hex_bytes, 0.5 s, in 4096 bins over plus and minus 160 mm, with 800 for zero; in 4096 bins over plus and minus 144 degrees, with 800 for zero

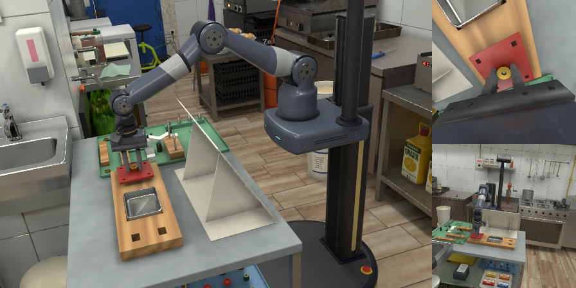R -323 627 1174, 0 100 0, -99 0 -16, 29. Base. Camera 1556, -4 43 90, 100 8 0

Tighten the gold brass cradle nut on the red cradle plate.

7FF7FE8047FE7FFB1AFFE800800800
